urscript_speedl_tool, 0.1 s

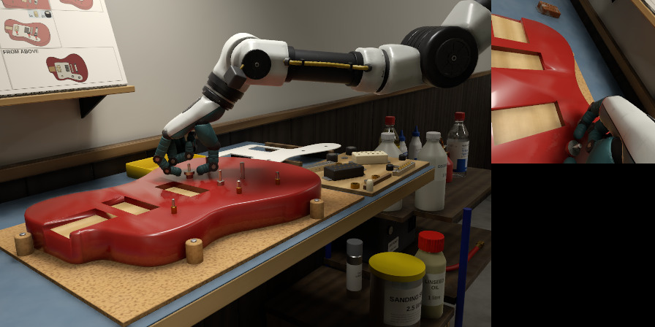R -104 207 762, 1 100 0, -100 1 -3, 13, tips 16 27 107, 17 66 107, 7 44 65, -10 42 57, -22 42 52. Base. Camera 258, -1 24 97, 100 4 0

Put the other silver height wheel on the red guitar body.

speedl(in_tool([0.000, 0.000, 0.000, 0.00, 0.00, 0.00]), a=5)
rq_move(220)
set_thumb([0.000, 0.013, -0.007])
set_index([0.000, 0.000, 0.000])
set_middle([0.000, 0.003, 0.021])
set_ring([0.001, 0.003, -0.011])
set_little([0.008, -0.013, 0.030])
set_base([0.000, 0.000, 0.00])
